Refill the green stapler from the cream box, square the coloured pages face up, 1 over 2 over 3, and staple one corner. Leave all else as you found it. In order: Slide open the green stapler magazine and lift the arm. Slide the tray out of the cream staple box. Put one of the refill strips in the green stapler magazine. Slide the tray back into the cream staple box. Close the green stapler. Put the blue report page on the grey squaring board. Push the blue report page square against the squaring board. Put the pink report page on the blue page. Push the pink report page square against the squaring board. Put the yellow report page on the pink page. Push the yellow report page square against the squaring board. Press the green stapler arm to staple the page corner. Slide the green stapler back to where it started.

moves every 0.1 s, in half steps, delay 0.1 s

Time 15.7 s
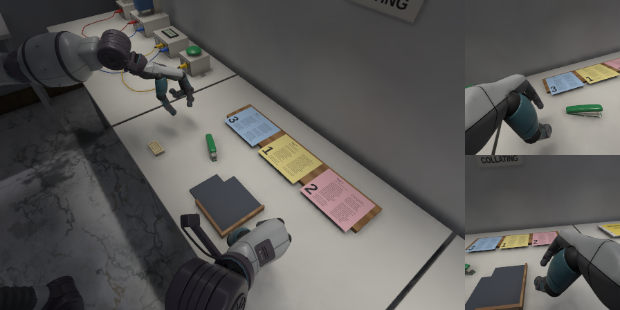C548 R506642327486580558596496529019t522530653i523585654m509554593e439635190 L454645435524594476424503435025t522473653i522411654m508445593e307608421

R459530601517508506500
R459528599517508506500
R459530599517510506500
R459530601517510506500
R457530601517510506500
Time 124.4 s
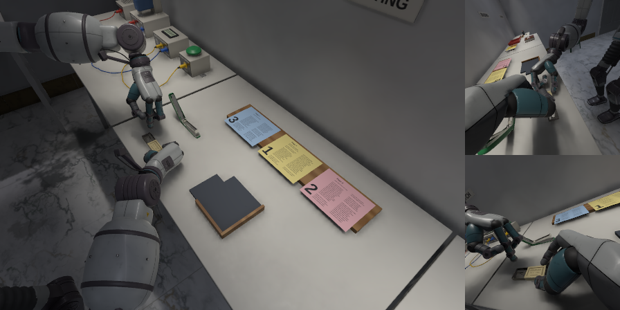C548 R437667404453554569583500556014t522534653i523583654m509555581e438650237 L425655431482597484429499571000t543433607i525433656m508444603e313587435

Lt492505494m500501493
L500502498498500498500t498502498i501505499m500500494
L497506494492504487500t498502499i500505499
L495512491487510475500i499499500
L493516491485512470500i500501500
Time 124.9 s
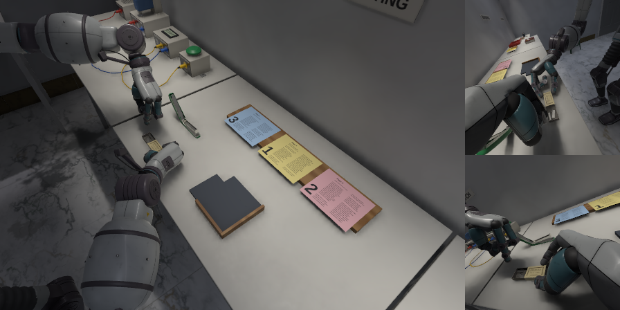C548 R437667404453554569583501556014t522534653i523583654m509555581e438650237 L425656430487597481431505572000t530445600i526440654m508446593e310588434

L493518489484514468500
L495518489484514468500
L497518488482512468500
L495518489482512468500
L494520487485512470500i500501500
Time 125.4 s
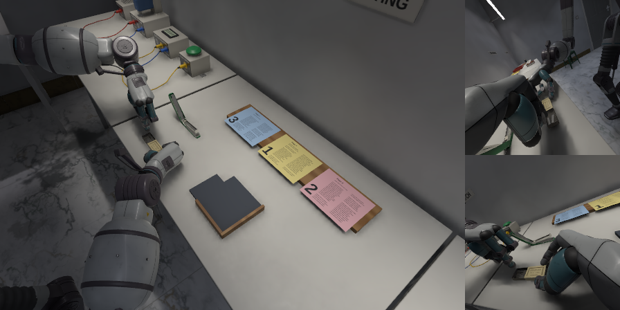C548 R437667404453554569583501556014t522534653i523583654m509555581e438650237 L425660426513593466446535577000t530445600i526440654m508446593e306596429

L497524488490510479500e503526488
L497528490493506489500i500501500e505518491
L499520492
hold
hold
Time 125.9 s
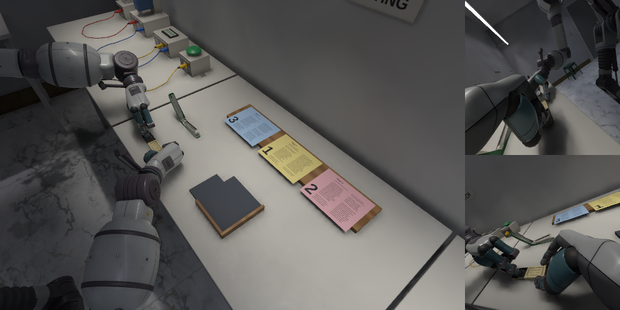C548 R437667404453555569583500556014t522534653i523583654m509555581e438650237 L424665423523588459456547576000t530445600i526441654m508446593e307600426

hold
hold
L500502500
L500504500
L500504500
L500504500
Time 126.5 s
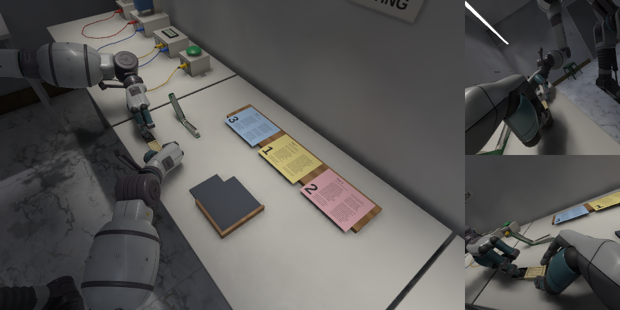C548 R437667404453554569583500556014t522534653i523583654m509555581e438650237 L424666423523588459456547577000t530445600i526441654m508446593e307601426

L500506500
L500506500
L500500500
Li500501500
hold
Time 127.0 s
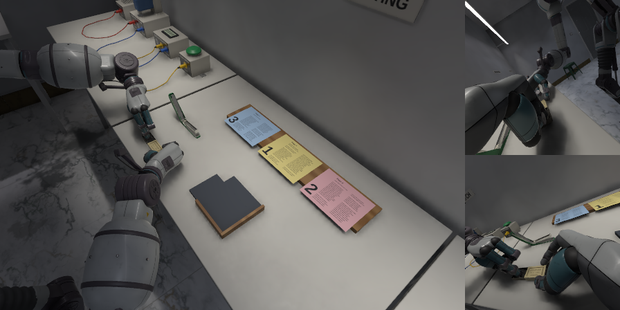C548 R437667404453554569583500556014t522534653i523583654m509555581e438650237 L424666423523588459456547577000t530445600i526440654m508446593e307601426

hold
hold
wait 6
L500500500500490500500
L500500500500480500500
L498500500500474500500
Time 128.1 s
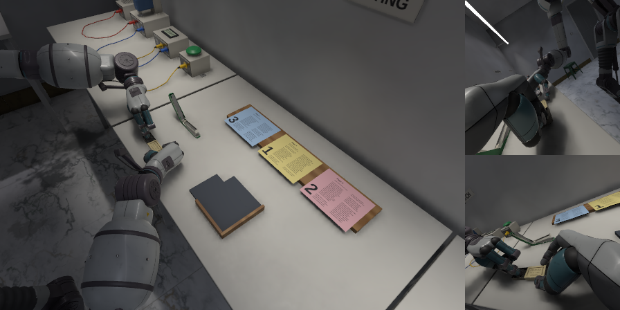C548 R437667404453554569583501556014t522534653i523583654m509555581e438650237 L424666423524588460452547574000t530446600i526440654m508446593e304600426

L498502500500474498500
L500500500500474498500
L500500498500476500500
L500500498500484500500
L498502498
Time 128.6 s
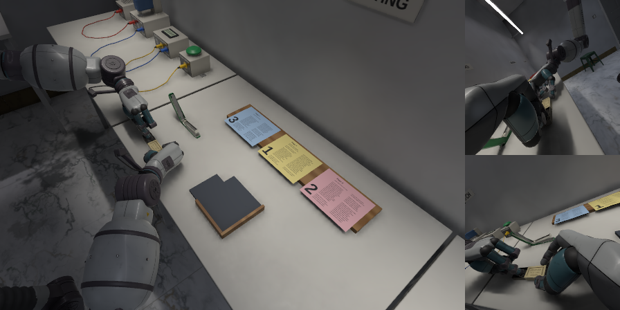C548 R437667404453554569583500556014t522534653i523583654m509555581e438650237 L425666423532588466437547562000t530446600i526440654m508446593e295598423

L500502496
L500500496
hold
hold
hold
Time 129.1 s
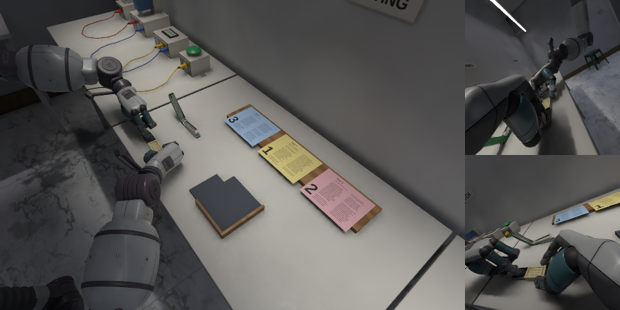C548 R437667404453554569583500556014t522534653i523583654m509555581e438650237 L424666423533588467437547562000t530446600i526440654m508446593e294598423

L500498500
L500494500
L500488500
L500486500502500502500
L503482508506502513500i500501500
L506478513509504527500i500501500
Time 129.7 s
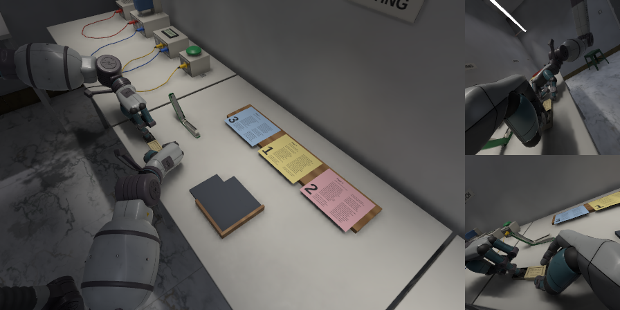C548 R437667404453554569583500556014t522534653i523583654m509555581e438651237 L424664423532589468436545562000t530446600i526440654m508446593e294595425

L508476517512506535500i500501500e538460538
L510478517512506537500i500501500e544466535
L508478517512504537500e548474531
L508480517512504537500
L508478517514506537500
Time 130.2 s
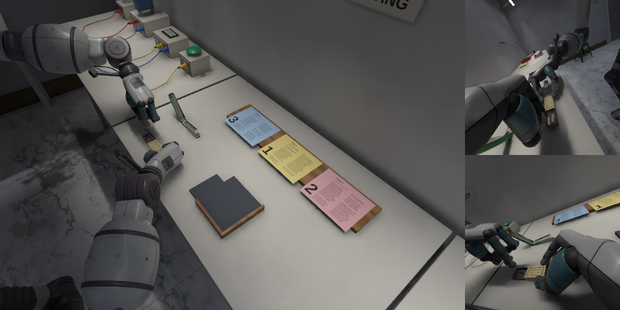C548 R437667404453554569583500556014t522534653i523583654m509555581e438650237 L425659427501597476429518568000t530446600i526440654m508446593e305588433

L508480517512506533500
L505488511508502521500
hold
hold
hold
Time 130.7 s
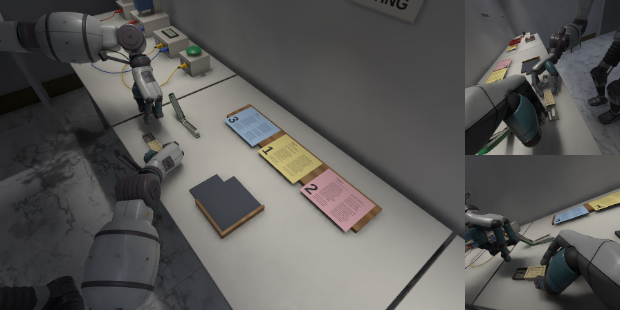C548 R437667404453554569583501556014t522534653i523583654m509555581e438650237 L425656431482597483429499570000t530446600i526440654m508446593e313587436

Li500499500
Lt499499509i498490503
Lt497509534i496469505
Lt494537551i496445502
Lt493565540i498445498
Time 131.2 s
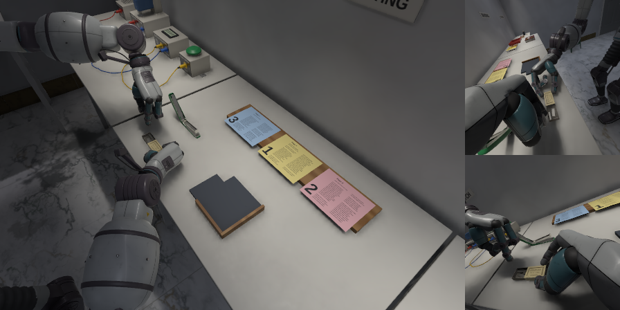C548 R437667404453554569583500556014t522534653i523583654m509555581e438650237 L425655431482597483429499570000t528449624i523421658m508446593e313587436

Lt495557517i499460494
Lt498531500i500479495
Lt500511497
Lt500504499
hold
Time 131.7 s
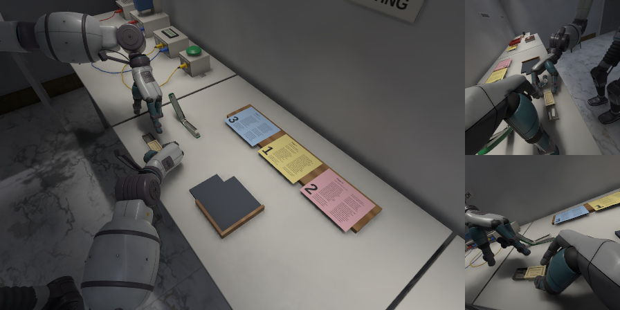C548 R437667404453554569583500556014t522534653i523583654m509555581e438650237 L425655431482597483429499570084t522512652i522371653m508446593e313587436

hold
L500502496500502500500t500494502i500502501
L499504492502504498500t500490501i500505501
L499504490502504498500t500489501i500508502
L497504492502504498500t500490500i500509501
L497504492502504496500t500491500i500510501
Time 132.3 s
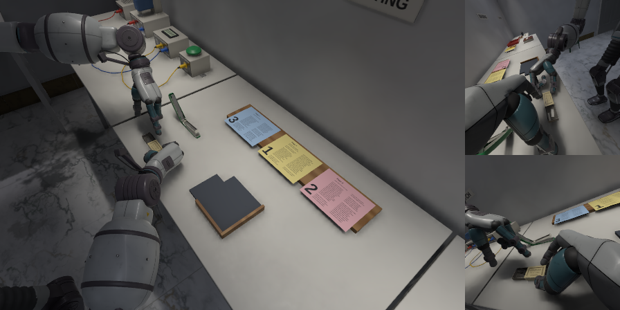C548 R437667404453554569583500556014t522534653i523583654m509555581e438650237 L425656429483597485431499572071t522503653i522377654m508446593e312587435

L499506490502504496500t500490500i500510500
L499504490502504498500t500489500i500510500
L499504490502504498500t500489500i500510500
L499504490502504496500t500490500i500510500
L499506490502504496500t500491500i500511500
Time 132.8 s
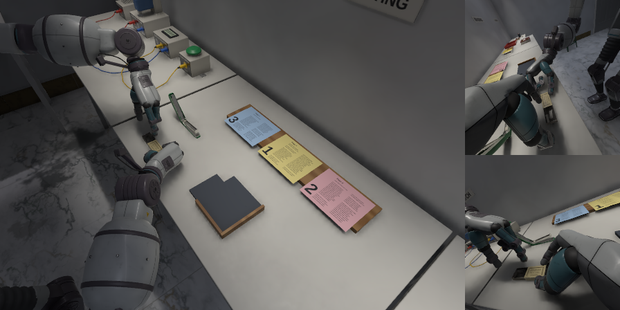C548 R437667404453554569583500556014t522534653i523583654m509555581e438650237 L425657427486598487433500575046t522487653i522394655m508446593e311587435

L499504492502504498500t500491500i500511500
L499504492502504498500t500491500i500511500
L499504490502506498500t500491500i501510500
L499504490502506496500t500491500i501511500
L499504492502504496500t500490500i501511500
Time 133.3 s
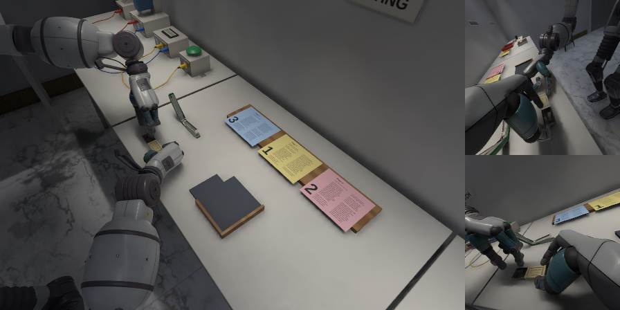C548 R437667404453554569583500556014t522534653i523583654m509555581e438650237 L424658424488599489437500577024t522473654i523411655m508446593e310588435

L497506492504504498500t500490500i501511500
L497506490504504498500t500489500i501511500
L499504490502504498500t500490500i501506500
L499504494500502498500t500496500i501505500
L502506496
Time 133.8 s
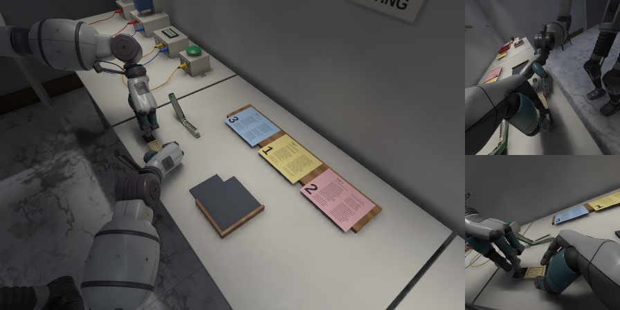C548 R437667404453554569583500556014t522534653i523583654m509555581e438650237 L424660422490599492440500580001t522457654i524426655m508446593e309588434

L502508496t500495498i501508498m500500498
L502508496t500498500i500501500m500500499
L502508498
L502508498m500500501
L502508498
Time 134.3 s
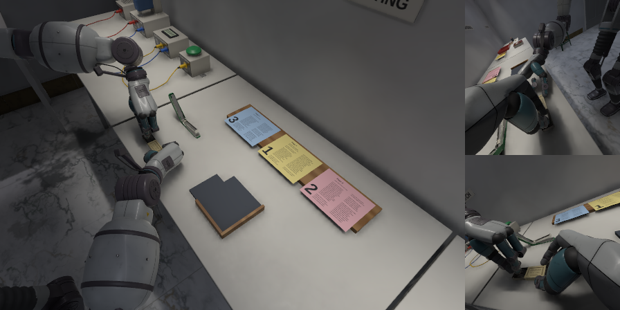C548 R437667404453554569583500556014t522534653i523583654m509555581e438650237 L424662421490599492439501580000t522455653i525429655m508446592e310589434

Rt499504499 L502506498
L502506500
L500506500
L500506500
L500504500
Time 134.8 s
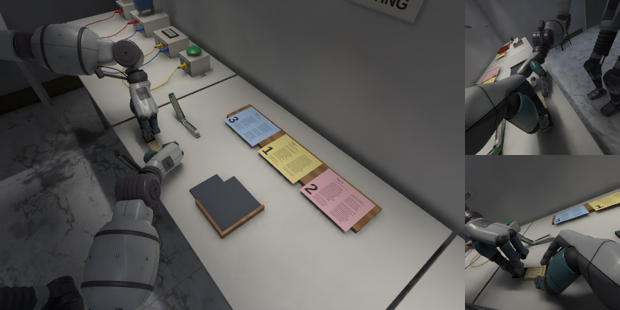C548 R437667404453554569583500556015t522534653i523583654m509555581e438650237 L425663421490599492439501580000t522456654i525429655m508446593e310590433

hold
hold
hold
L500502500
L500506500
L500506500
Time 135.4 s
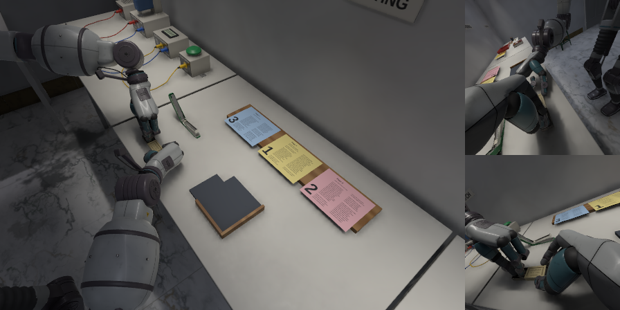C548 R437667404453554569583500556015t522534653i523583654m509555581e438650237 L425664421490599492439501580000t522456654i525429655m508446593e310590433

L500506500
L500506500
L498508500
hold
L500504502t499501500
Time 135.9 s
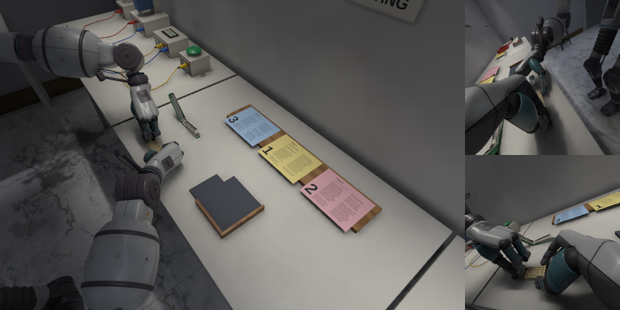C548 R437667404453554569583500556015t522534653i523583654m509555581e438650237 L425666421490599492439501580000t522454653i525429655m508446593e310591433

hold
L500500500
Li499500500
hold
Rt501504499 Lt499502500
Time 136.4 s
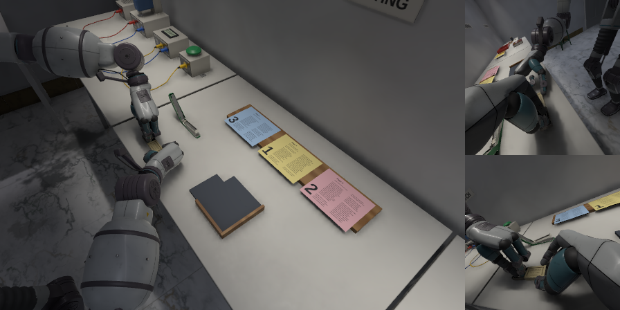C548 R437667404453554569583501556015t522534653i523583654m509555581e438650237 L425666421490599492439501580000t521454653i524429655m508446593e310591433

hold
hold
Li500499499
hold
hold
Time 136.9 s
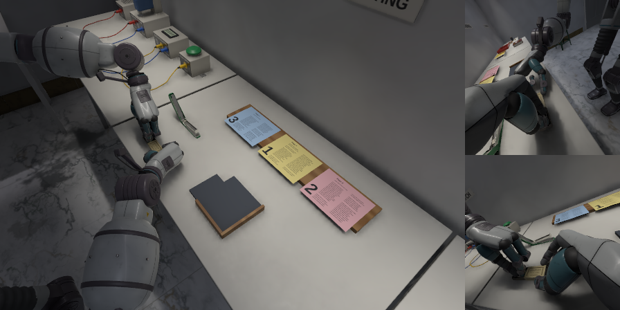C548 R437667404453554569583500556015t522534653i523583654m509555581e438650237 L425666421490599492439501580000t521454653i524429654m508446593e310591433

L502500500t500501500
L502502500t501497499i501503499m500500498
Lt501495499i501504499m500501496
hold
L500502500t500499500i500501500m500500496
Lm500500496
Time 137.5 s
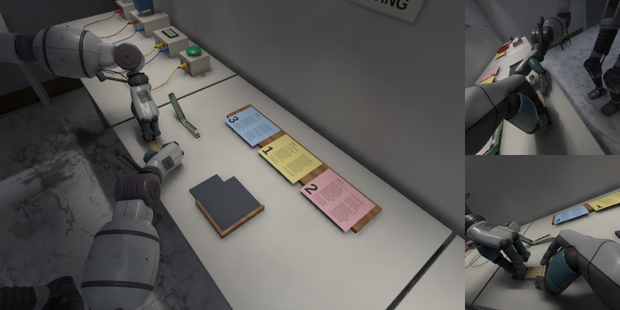C548 R437667404453554569583500556015t522534653i523583654m509555581e438650237 L425666421490599492439501580000t522452652i525430654m508446589e311591433

hold
Lm500500498
hold
Lt500498499i500502499m500499498
hold
Lt500499500i500502500
Li500501500
hold
Lm500500501
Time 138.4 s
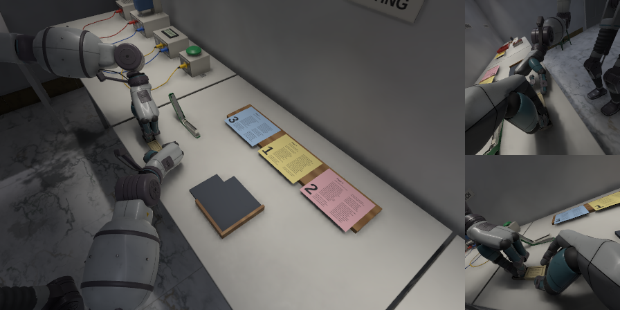C548 R437667404453554569583500556015t522534653i523583654m509555581e438650237 L425666421490599492439501580000t521453653i525430654m508445584e311591433

hold
Lt500500499
L500500500m500500501
hold
L500496500
L500494500m500500501
L500490500i500499500
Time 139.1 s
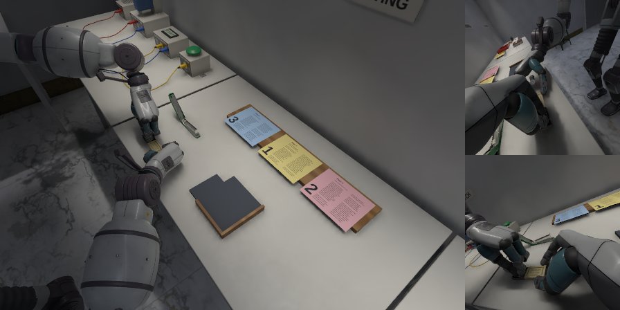C548 R437667404453554569583500556015t522534653i523582654m509555581e438650237 L425665421490599492439501580000t521453652i525430654m508445585e310591433

L500486500
L500482500
L500482500t500500501i500501500
L500486500
Lt500501501i500500501m500500507
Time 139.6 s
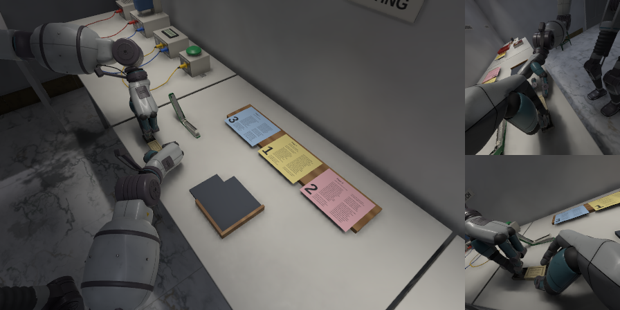C548 R437667404453554569583500556015t522534653i523583654m509555581e438650237 L425661421490599492439501580000t521453653i525430654m508445586e310589434

Lt500497501i500501501
Li500502501m500500505
L500500500t500496500i500504500
Li500502499
Lt500496499i500504499m500500498
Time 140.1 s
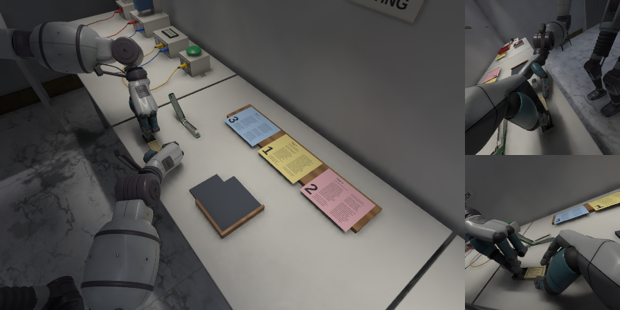C548 R437667404453554569583500556015t522534653i523583654m509555581e438650237 L425661421490599492439501580000t521450653i525432655m508445593e310589434

Lm500500496
hold
Rt499505499 Lm500500497
Li501504499m500500498
L501496506500498502500i500503499
L501486524497490506500t500501499i500500499m500500501
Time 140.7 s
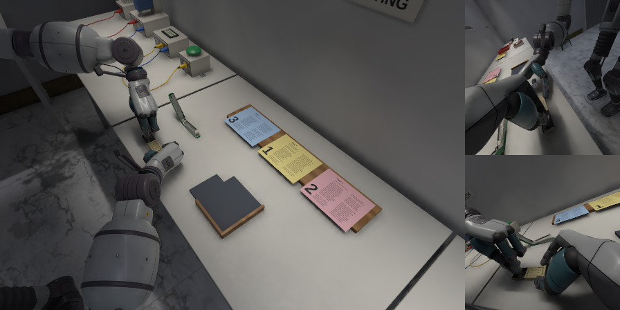C548 R437667404453554569583500556015t522534653i523583654m509555581e438650237 L425661421490599492439500579000t521450653i525433655m508445588e310589434

L503478542493484511500t500506500i499495500m500500504
L504474550489482513500t500508500i499493500m500500505
L503480542491484513500
L501488524
hold
